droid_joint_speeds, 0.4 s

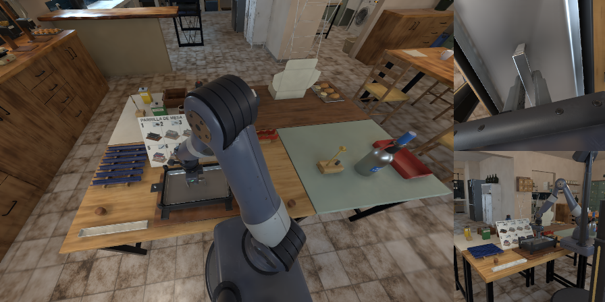R joints -38 38 102 0 39 -52, 369 245 133, 0 1 -100, 100 0 0, 16. Torso joints 534. Base. Head -8 52. Camera 16 144 793, 61 -9 -79, -14 -99 0

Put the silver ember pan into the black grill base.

[0.00, 0.11, 0.01, 0.00, -0.11, 0.00, 1.00, 0.000, 0.000, 0.000, 0.000, 0.00, 0.00]
